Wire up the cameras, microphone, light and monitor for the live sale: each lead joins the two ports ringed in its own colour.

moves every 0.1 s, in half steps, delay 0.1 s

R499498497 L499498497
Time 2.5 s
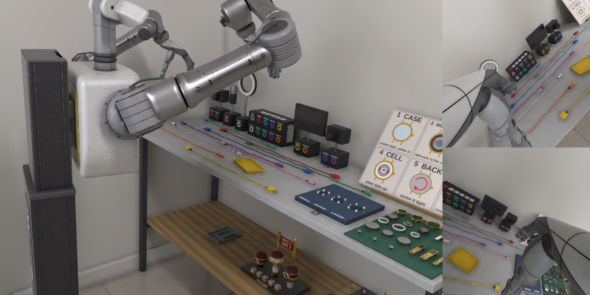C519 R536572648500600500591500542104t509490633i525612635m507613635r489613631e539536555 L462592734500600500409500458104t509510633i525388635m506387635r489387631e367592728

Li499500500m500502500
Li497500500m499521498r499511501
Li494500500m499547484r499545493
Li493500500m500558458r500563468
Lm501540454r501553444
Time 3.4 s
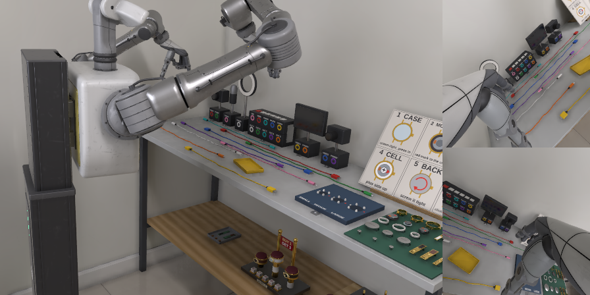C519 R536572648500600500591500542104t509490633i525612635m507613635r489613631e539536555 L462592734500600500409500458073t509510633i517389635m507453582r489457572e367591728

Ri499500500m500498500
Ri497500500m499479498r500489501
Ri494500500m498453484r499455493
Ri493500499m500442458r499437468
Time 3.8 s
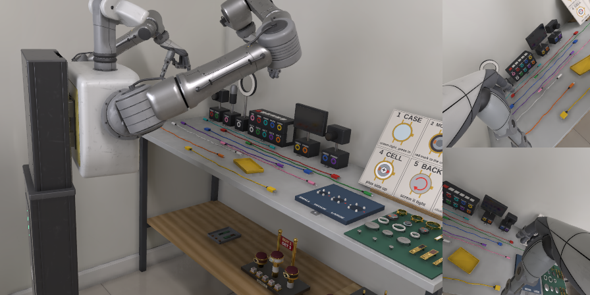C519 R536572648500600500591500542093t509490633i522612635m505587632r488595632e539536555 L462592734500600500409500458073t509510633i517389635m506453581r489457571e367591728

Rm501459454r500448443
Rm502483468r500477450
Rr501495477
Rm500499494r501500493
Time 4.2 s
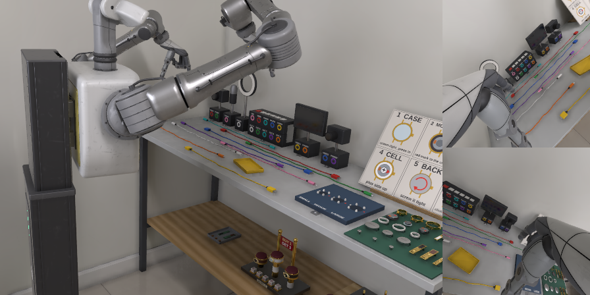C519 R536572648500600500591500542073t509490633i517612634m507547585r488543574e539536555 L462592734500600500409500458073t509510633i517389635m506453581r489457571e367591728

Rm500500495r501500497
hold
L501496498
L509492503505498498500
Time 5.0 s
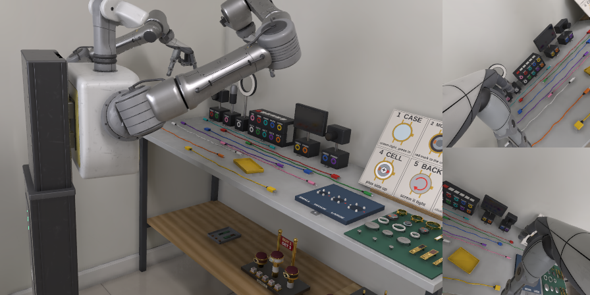C519 R536572648500600500591500542073t509490633i517612634m507547580r489543571e539536555 L472588741506599514413512453073t509510633i517389635m506453581r489457571e367580729

L583460547551500481500e510392489
L581462540556510483500e513384479
L575468528559520488500
L564482511556530496500e520390467
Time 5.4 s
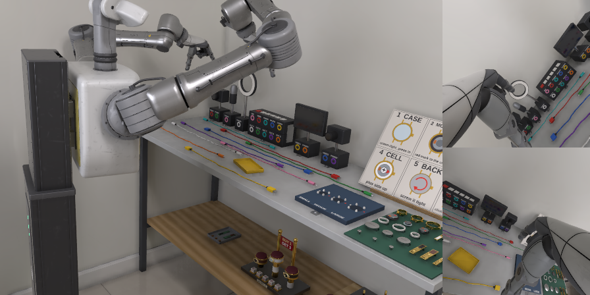C519 R536572648500600500591500542073t509490633i517612634m507547580r489543571e539536555 L492579751518583553412538471073t509510633i517389635m506453581r489457571e370555724

L546500496549538506500e520398460
L527518488539538515500e520408458
L509528486531536521500e520422460
L496532488522530522500e516440465
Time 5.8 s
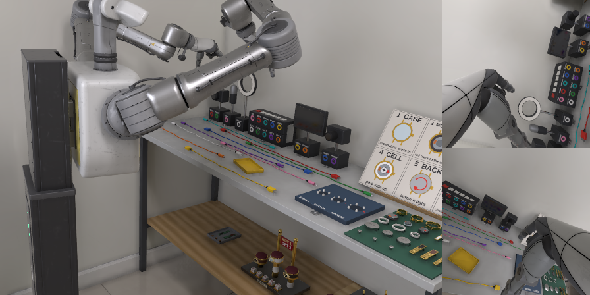C519 R536572648500600500591500542073t509490633i517612634m507547580r489543571e539535555 L498582751525570567405532502073t509510633i517389635m506453581r489457571e374535715

L489526490513520517500e513460475
L489516494507510511500e509478486
Le506492496
hold
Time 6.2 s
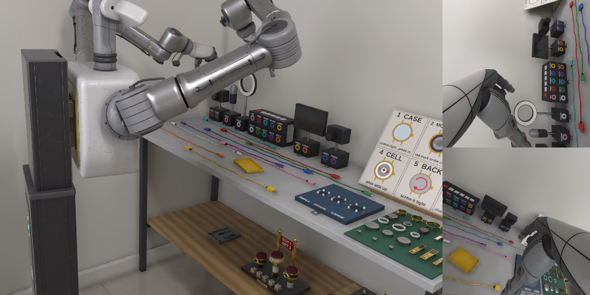C519 R536572648500600500591500542073t509490633i517612634m507547580r489543571e539536555 L496586750525567570403523512073t509510633i517389635m506453581r489457571e376529712

hold
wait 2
L498496495
L496494492
hold
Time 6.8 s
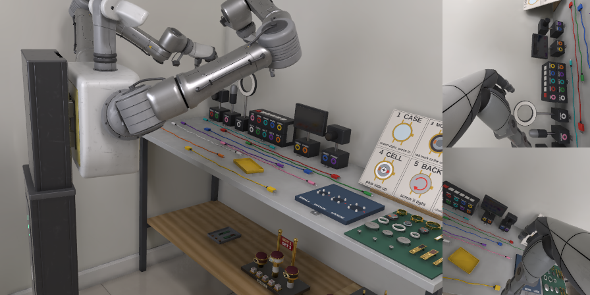C519 R536572648500600500591500542073t509490633i517612634m507547580r489543571e539536555 L496586749525567570404523512073t509510633i517389635m506453581r489457571e376529711

hold
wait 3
L497494497502502501500
L498490495506508500500
L501486492510512501500
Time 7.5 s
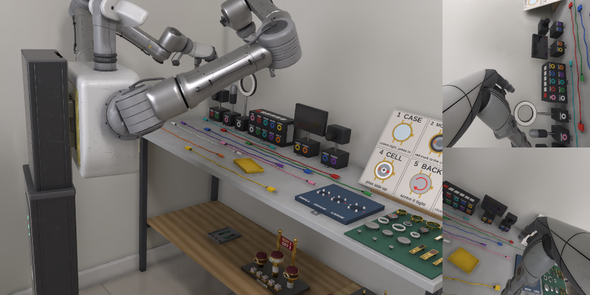C519 R536572648500600500591500542073t509490633i517612634m507547580r489543571e539536555 L496585749526567570404523514073t509510633i517389635m506453581r489457571e375529711

L501482490516518503500
L503478486524524504500
L504474482530530506500
L505474479535536508500
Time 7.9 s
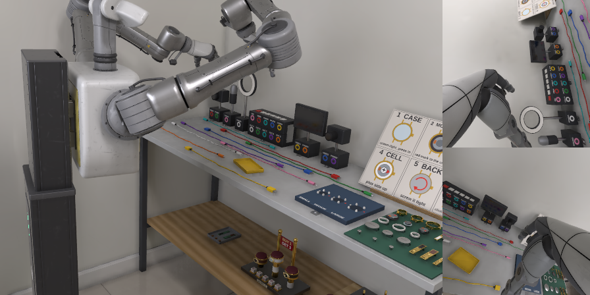C519 R536572648500600500591500542073t509490633i517612634m507547580r489543571e539536555 L498581747537555575407516534073t509510633i517389635m506453581r489457571e372531712

L505474474540540507500
L507478468548544508500
L508482463554548510500
L508486456559552512500
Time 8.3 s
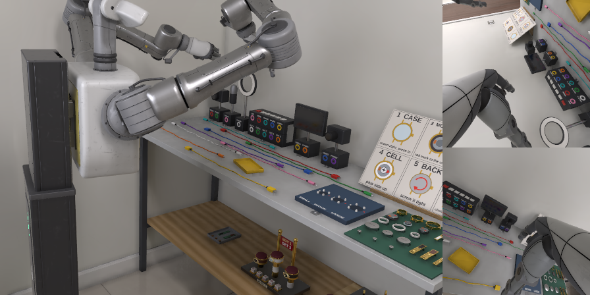C519 R536572648500600500591500542073t509490633i517612634m507547580r489543571e539536555 L500576742555536575420497560073t509510633i517389635m506453581r489457571e367537714

L509494450565554514500
L510504446571558514500
L511512443577560516500
L512522441581560517500
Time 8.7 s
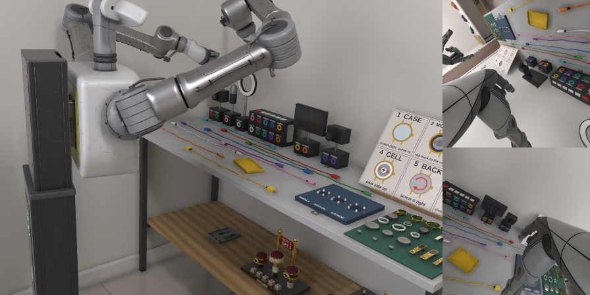C519 R536572648500600500591500542073t509490633i517612634m507547580r489543571e539536555 L503575731581508558451456575073t509510633i517389635m506453581r489457571e366546719

L512532441583562518500
L512540441585564518500
L512546447589562518500e534540531
L510550457591560518500e543528527
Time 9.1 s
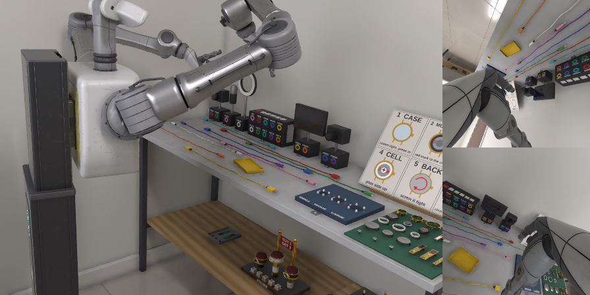C519 R536572648500600500591500542073t509490633i517612634m507547580r489543571e539536555 L507583716599495510491408539073t509510633i517389635m506453581r489457571e371553724

L512550466590560522500e550516526
L511554474595560526500e557510524
L510548489591556525500e557502519
L508540503585550525500e552494514
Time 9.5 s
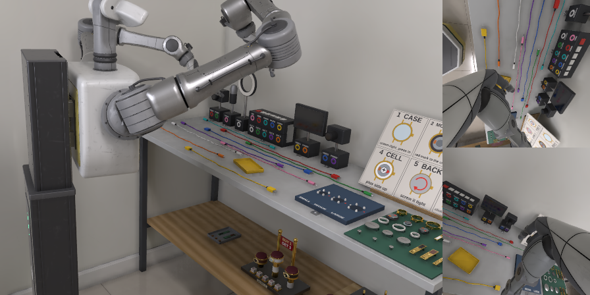C519 R536572648500600500591500542073t509490633i517612634m507547580r489543571e539536555 L509594710596513474508402482073t509510633i517389635m506453581r489457571e380555728

L506532515582546526500e554486510
L506522525580540527500e550484509
L506512532574534525500e549484506
L505502535568528525500e544480502
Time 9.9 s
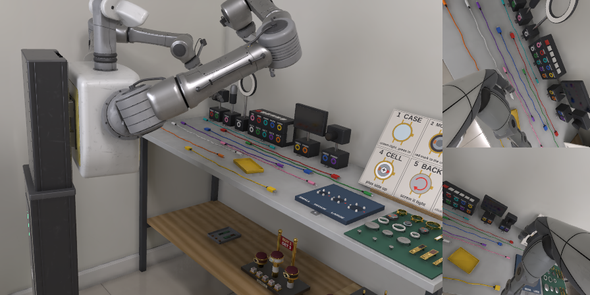C519 R536572648500600500591500542073t509490633i517612634m507547580r489543571e539535555 L510602714579549463508432427073t509510633i517389635m506453581r489457571e389552730

L504494537562522523500e538476500
L502486537554518521500e532478498
L501484534545514517500e528480497
L501482528537510515500e524482498
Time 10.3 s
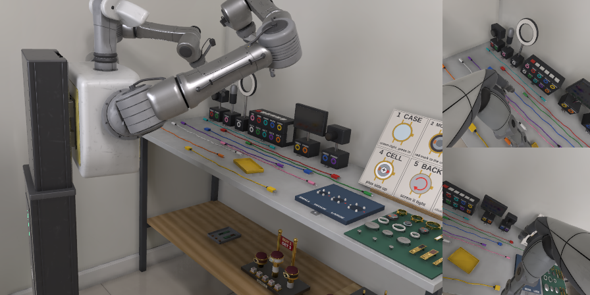C519 R536572648500600500591500542073t509490633i517612634m507547580r489543571e539535555 L510602723564574477502469405073t509510633i517389635m506453581r489457571e395547729

L502484520528506510500e522486497
L500488513519502506500e513490498
L498492506509502503500
L498494499504500501500
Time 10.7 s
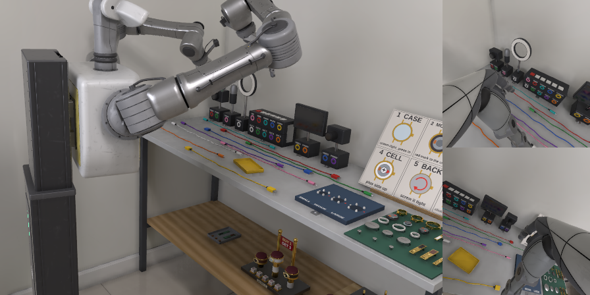C519 R536572648500600500591500542073t509490633i517612634m507547580r489543571e539535555 L510600728557581489499488401073t509510633i517389635m506453581r489457571e397545728

L499496497
hold
hold
hold
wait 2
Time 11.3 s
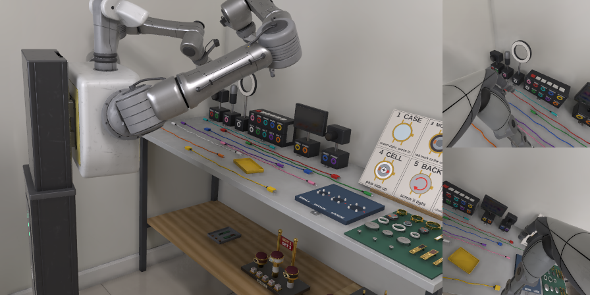C519 R536572648500600500591500542073t509490633i517612634m507547580r489543571e539535555 L510600728557581489499488401073t509510633i517389635m506453581r489457571e397545728

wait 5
R513498486508500503500t500503501i499493502 L513506475502508501500t500497501i499501501
R527498475516502508500t501507501i499490502 L529514453502516501500t501493501i499505501
R544496462523504512500t502510501i500488501 L545522429503524499500t502490501i500508501
R553498457529504514500t501510500i500489500 L554524417503528499500t502490500i500510500
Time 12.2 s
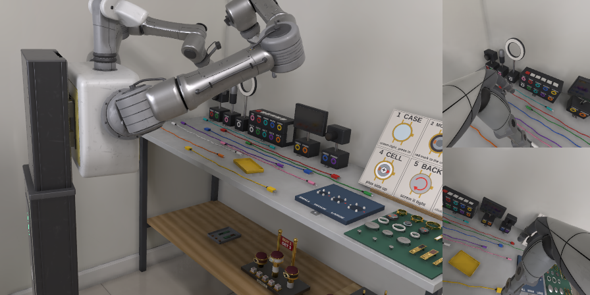C519 R541571644495599510591500541061t510497634i516602636m507547580r489543571e543539546 L515603720556581485489489401063t510503634i516395636m506453581r489457571e403545729

R555496455532504513500t501509500i500490497 L557526414503530499500t501491500i500510500e570496499
R555496455532504513500t502509498i500490494 L555528413503532499500t502491498i500510497
R553496457532504513500t502510494i500491491 L555528413503532499500t502490494i500510493
R553498457532504513500t502510492i500491491 L555528413503530499500t502490491i500510490
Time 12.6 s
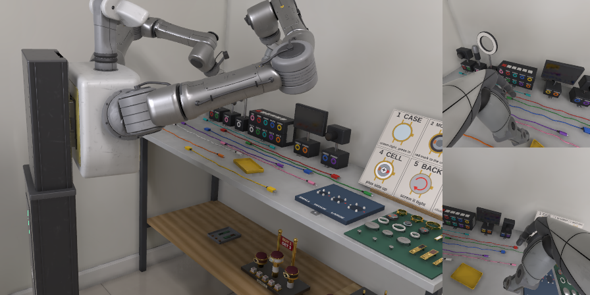C519 R553571636487594532592500539041t512510632i516587629m507547580r489543571e547549527 L527609701552582474467491406042t512490632i516410632m506453581r489457571e418544728

R555498457532504513500t503509490i501491494 L557528414503530497500t502491490i500509491
R552498459530504512500t502509493i501490497 L556530411503532497500t502491494i500509495e581508485
R541498467524502510500t502509496i501491499 L555528413503532497500t502491497i501510498
R527498475518502508500t501507499i500495500 L557526414503530497500t501493499i501510500
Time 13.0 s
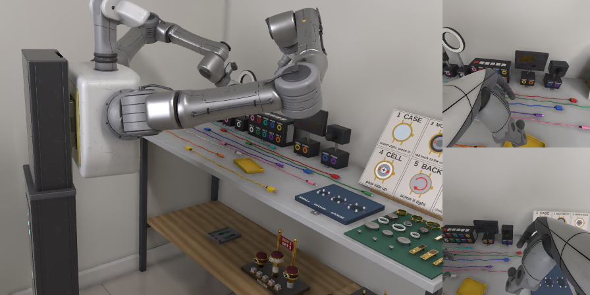C519 R563570629480584551593500536023t515522622i517575623m507547580r489543571e547559512 L539616683546582465446494416024t515478623i517422624m506453581r489457571e434546725

R513498487t501505500i500497500 L556528416501530496500t501495500i501505500
Rt501504500 L556528416501530496500t501497500i501505500e579520474
Rt499498500i500496499 L556528416501532496500t501496500e578520469
Rt500510497i502485495m500500497r500501498 L556528416501532496500t501496500e577524467
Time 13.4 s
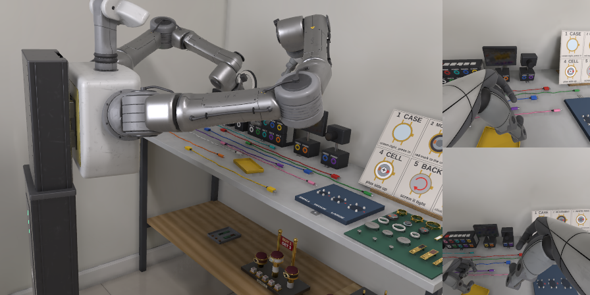C519 R565570628479581554593500536016t516526622i518572623m507547580r489543571e547561510 L551623664538582457429496430015t516473622i518429624m506453580r489457571e451550720

Rt500503500i500500501m500501500r500501500 L556528416501530496500t500497499i500504499e575528464
Rt501509498i501495498m500501499r500500499 L556528416501530496500t501489497i502511496m500500497r500500498e575530460
Rt500498501i499508502m500500502r500500501 L556528416502530494500t500498500i500501500m501500500r501500500e572530457
Rm500500501 L552526421502528494500i499496501m500500501r500500501
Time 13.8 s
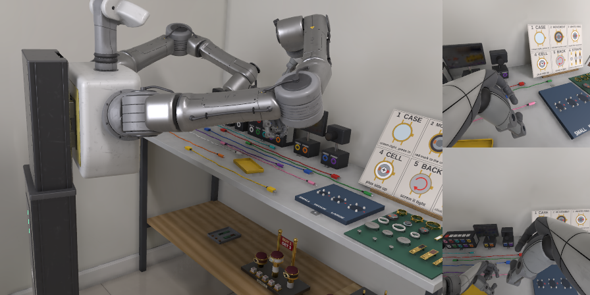C519 R565570628479581554593500536009t517532621i518569622m507547580r489544571e547561510 L564630643528582449413499450006t517466621i519434623m507453579r489457571e466555711

Rr500500501 L543520436501522496500r500500501
L532512456499516497500
L516504478499508497500
hold
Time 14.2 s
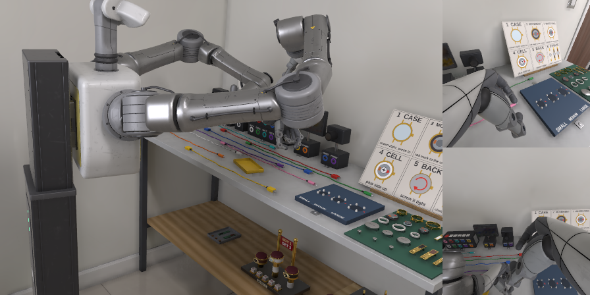C519 R565570628479581554593500536014t516530622i518572623m507547580r489544571e547561510 L570633635523581447409499459010t517468622i518430624m507453580r489457571e475559705

hold
hold
hold
hold
R496496501 L497500501
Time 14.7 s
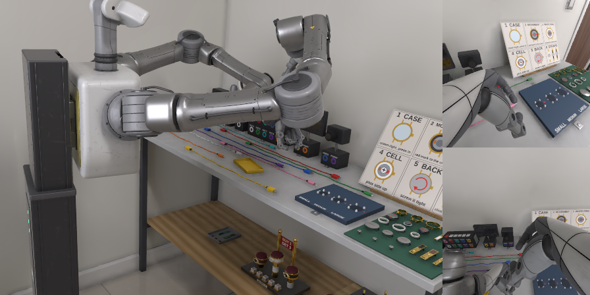C519 R565570628479581554593500536014t516530622i518572623m507547580r489544571e547561510 L570632635524581447409500459010t517468622i518430624m507453580r489457571e475559705

L497502503
hold
hold
hold
B501502501
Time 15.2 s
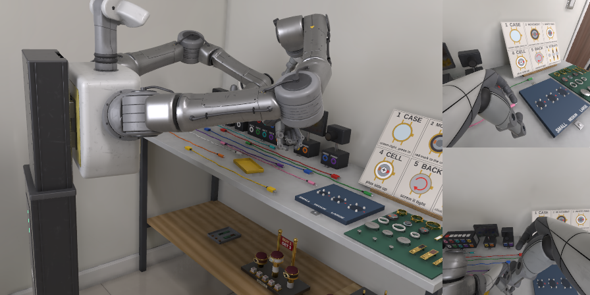C519 R565570628479581554593500536014t516530622i518572623m507547580r489544571e547561510 L570633635524581447409500459010t517468622i518430624m507453580r489457571e474559705

B506508505
B512518510
B519529515
B524539520
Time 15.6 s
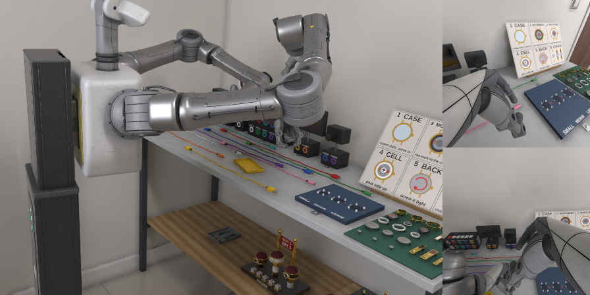C519 R565570639478581554592500538014t516530622i518572623m507547580r489544571e550561522 L570633647525582448410500456010t517468622i518430624m507453580r489457571e472559715

B529546525
B532552528
B535555530
B535557531
